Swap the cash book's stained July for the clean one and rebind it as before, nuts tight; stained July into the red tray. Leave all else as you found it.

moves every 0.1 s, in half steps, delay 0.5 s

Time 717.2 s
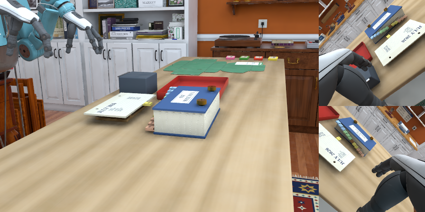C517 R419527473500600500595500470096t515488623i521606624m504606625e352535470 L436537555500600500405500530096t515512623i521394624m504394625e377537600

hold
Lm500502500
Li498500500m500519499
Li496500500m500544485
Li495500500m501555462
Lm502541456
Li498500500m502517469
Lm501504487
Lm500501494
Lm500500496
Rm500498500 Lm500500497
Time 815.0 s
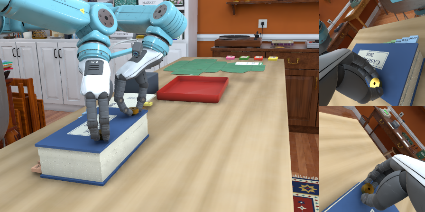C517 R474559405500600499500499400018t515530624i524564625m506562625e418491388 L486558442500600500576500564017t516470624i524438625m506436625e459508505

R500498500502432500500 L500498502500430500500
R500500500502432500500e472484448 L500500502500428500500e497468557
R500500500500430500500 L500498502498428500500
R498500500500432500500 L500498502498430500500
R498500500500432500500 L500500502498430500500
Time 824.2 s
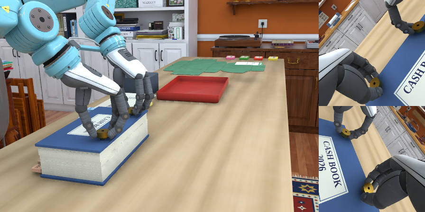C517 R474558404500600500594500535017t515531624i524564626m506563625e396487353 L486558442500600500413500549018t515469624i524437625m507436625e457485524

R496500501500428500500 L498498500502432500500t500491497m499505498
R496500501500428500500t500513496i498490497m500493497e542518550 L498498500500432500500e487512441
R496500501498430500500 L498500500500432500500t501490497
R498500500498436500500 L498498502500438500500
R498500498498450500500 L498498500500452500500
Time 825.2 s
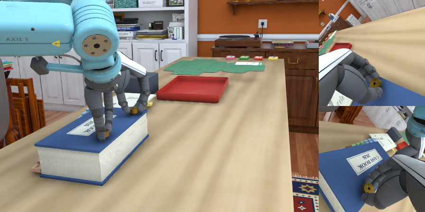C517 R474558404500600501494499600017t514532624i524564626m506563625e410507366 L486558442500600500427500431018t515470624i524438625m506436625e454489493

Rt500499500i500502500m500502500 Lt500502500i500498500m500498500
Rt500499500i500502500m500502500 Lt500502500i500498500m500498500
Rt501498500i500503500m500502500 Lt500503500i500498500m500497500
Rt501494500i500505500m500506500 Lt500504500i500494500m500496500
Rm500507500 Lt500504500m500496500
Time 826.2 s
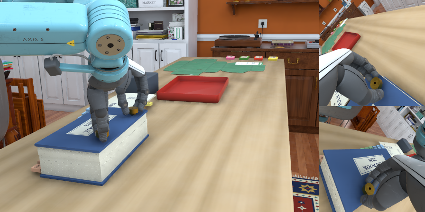C517 R474558404499600501479499598026t514527624i524569626m506568625e413508372 L486558442500600500439500421027t515474624i524433625m507432626e453491490

R498500500500554500500e460488437 L500498500500554500500
R498500500500566500500 L500498500500566500500
R498500500500570500500 L498500502500570500500
R500500500500570500500e458472452 L500500502500568500500e509482559
R500500500500568500500 L500500500498568500500
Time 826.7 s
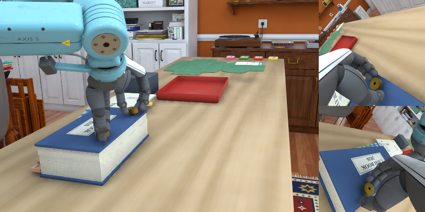C517 R474558404499600500489500599033t515523624i524571625m506571625e412508369 L486558442500600500431500428032t515476624i524429625m507429626e453490491

R498498500500568500500 L500500500498568500500
R498498502502570500500 L500500502500568502500
R500500502502570500500e488436502 L500500502500568500500e501500561
R500500502500568500500 L500500500498568500500
R498500502500566502500e505458517 L500500502500566500500
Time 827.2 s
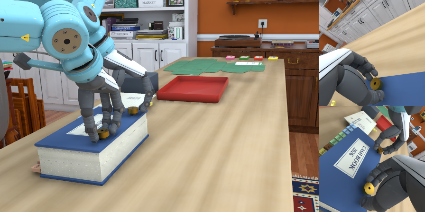C517 R474558404499600500548501588033t515523624i524571625m506571625e401503354 L486558442500600501402500480032t515476624i524429625m507429626e456485505

R500500500500568502500 L500500502500566500500e499506547
R502500500500570500500 L502500500500568500500
R502496502500572498500 L502498500500570500500
R500498502500572498500 L500500502500570500500
R502500500500570500500 L502500502498568500500
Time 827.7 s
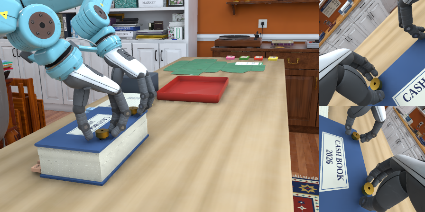C517 R473558404500600500591501543033t515523624i524571625m506571625e396488352 L486558442500600500410500543032t515476624i524429625m507429626e457485521

R502500500500570500500 L502500502500570500500
R500500502500570500500 L500500500500570500500
R500500502500570500500 L500500500500570500500
R500502500500568502500e533500558 L500502500500570500500e508544472
R500500500498568502500 L500502500500572500500
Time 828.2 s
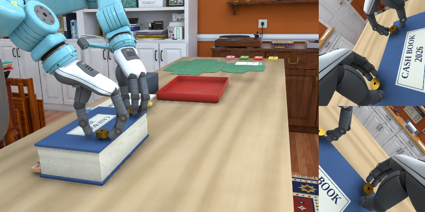C517 R473558405500600500598500479033t515523624i524571625m506571625e401483359 L486558443500600500452500588032t515476624i524429625m507429626e457488531

R500498500498570500500 L500500500500572498500
R500502502500570500500 L500502500500570498500
R502502500498568500500 L502500498500570500500
R502500500498562500500t501504500i500497500m500496500e522520551 L500500498500564500500t500496500i500505500m500505500
R500500500500550500500t501510500i500491500m500490500 L500500500500550500500t500490500i500510500m500506500
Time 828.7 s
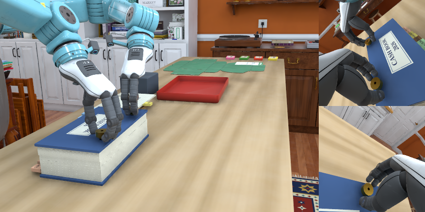C517 R473558405499600501566501425033t515523624i524571625m506571625e409484371 L486558443499600500514500599032t515476624i524429625m507429626e459501530

R498500500500534500500t501502500i500501500m500499500 L500500500502534498500t500496500i500505500m500506500
R500500500t500505499i500499500m500499499 L500502500502516498500t500496501i500506500m500506500
Rt501510497i500498499m500498498 Lt500499499i499502499m500501499
Rt501514496i499494499m500495498 Lt501492498i499505499m500503498
L502500500500500500500t501486496i499506498m500505497
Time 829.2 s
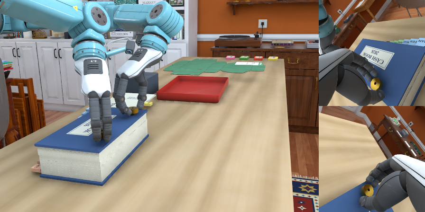C517 R474558405500600500510500401029t515525624i524569625m506569625e416489385 L486558443499600499569501572028t515475624i524432626m507432626e460507512

Rt501513496i499495499m500495498 Lt501485496i499508498m499507498
Lt501485496i499509498m499507498
R499498496500496500500m500494499 L500500500500494500500
R499498496500482498500t501513496 L500500500500482500500t502487496
R499498496498464498500 L500498500500466500500t501490497i498507498m500504498e508490549
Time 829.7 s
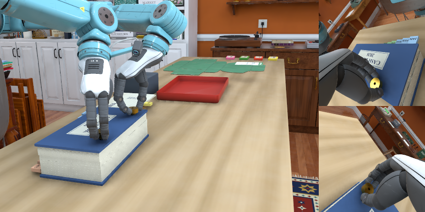C517 R473558405500600501500501400019t516530624i523565625m506564624e418490388 L486558443500600500577500564019t515471624i524437626m507436625e459507506

R500498498498446500500t500514496i500496499 L500498500500448500500
R500498498500434500500e477470453 L500500500500434500500t502489497m500505498
R499498496502430500500 L500500500500430500500t502487496i499508497
R499498496500430500500 L500498500500430500500t502485496m500506498e495472563
R500498498500430500500 L502498500500430500500i498509497
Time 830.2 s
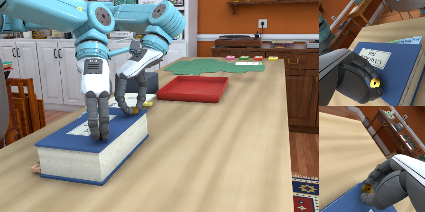C517 R473558405500600500509500400018t516530624i523564625m506563625e417490387 L486558443500600500571500571018t515470624i525437626m506437625e459508508

R500498498500428500500 L500500500500430500500m500507498
R500500498500428500500 L500500500498430500500e490446526
R500500498502430500500 L500498500498432500500
R500498498502430500500e466500449 L500498500500432500500
R500500498500430500500 L500500500500432502500e493460491
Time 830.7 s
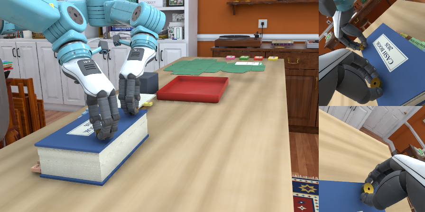C517 R473558405500600499563500422018t516531624i524564625m506563625e411484375 L486558443500600501518499598018t514470624i525437625m506437625e460503526

R500500498500430500500t498513496 L500500500500432502500
R500500500500430500500 L500500500500430500500
R498500498502428500500e478506473 L500500500500428500500
R498500498502428500500 L500500500500430500500
R500500500500430500500 L500500500500432500500
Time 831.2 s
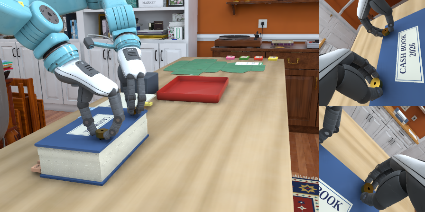C517 R473558405500600500597500475018t517531624i524564625m506563625e403483362 L486558443500600501456500590018t514470624i524437626m506437625e457488531

R500500500500432500500 L500500500500432500500
R500500498502432500500 L500500500500432500500t502490497i499507498m500504498
R500500498502430500500 L500500500500430500500
R500500500500428498500t500512497m500493497 L500500500500430500500
R500500500500430498500 L500500500500430500500e490500435
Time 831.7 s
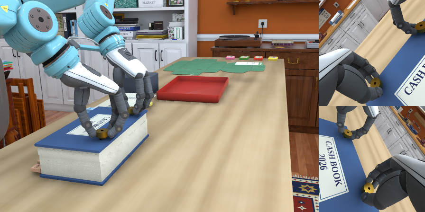C517 R473558404500600500593501538018t516532624i524565625m506564625e397486353 L486558443500600500412500547018t514470624i524437626m506437625e457484524

R500500500500430500500 L500500500502430500500
R500500500498430500500 L500500500502432500500
R500500500498430500500 L500500500500432500500
R498500500500432500500e546506564 L500500500500434500500
R498500500500446500500 L500500500500448500500
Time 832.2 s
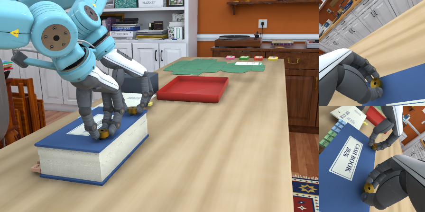C517 R473558404500600500552500585018t515532624i524565625m506565625e398500351 L486558442500600500401500484018t515470624i524437626m506437625e457485510

R500500500498462500500 L498500500500464500500
R498500500498480500500 L498500500500480500500
R498500498t500508497i500497499m500495498 Lt502492498i499505499m500503499
Rt500503500i500499500m500499500 Lt500498500i500501500m500501500
Rt500499500i500501500m500501500 Lt500501500i500499500m500499500
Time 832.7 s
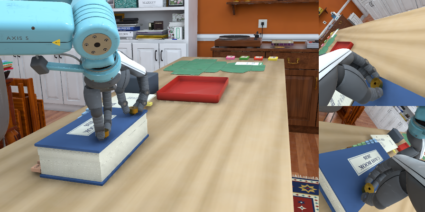C517 R474558404500600501492499600018t515532624i524564625m506565625e409507365 L486558442500600500429500429018t515470624i524438625m506437625e454489494

Rt500499500i500502500m500502500 Lt500502500m500499500
R500500498t500499500i500503500m500502500 Lt500502500i500498500m500498500
Rt500498500i500503500m500502500 Lt500503500i500498500m500497500
Rt500494500i500504500m500504500 Lt500505500i500493500m500494500
Rm500504500
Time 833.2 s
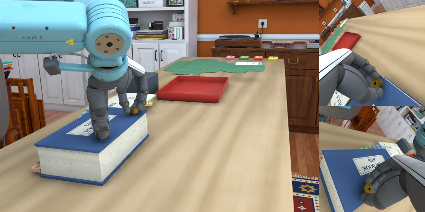C517 R474558404500600501480499598020t515530624i524564625m506565625e413507371 L486558442500600500439500421020t515471624i524437626m507436625e453491490

Rt501496500m500502500 Li499496500
Ri500501501
R500500500500502500500 L500500500500504500500
R500500500500514500500t500499500 L500500500500516500500
R500500500500532500500 L500500500500532500500e504480524
R500500500500550498500 L500500500500550500500
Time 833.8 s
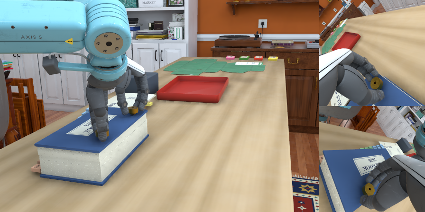C517 R473558404500600500480500598030t514525624i524569625m506570625e413507371 L486558442500600500438500421031t515476624i524430626m507430625e453491490

R498500500500562498500 L500498500500562500500
R498500500500568500500e454480440 L500500500500568500500
R500500500500570500500 L500500500500568500500
R498500500502570500500 L500500502500568500500e509486559
R498498502502568500500e468458473 L500498502498568500500
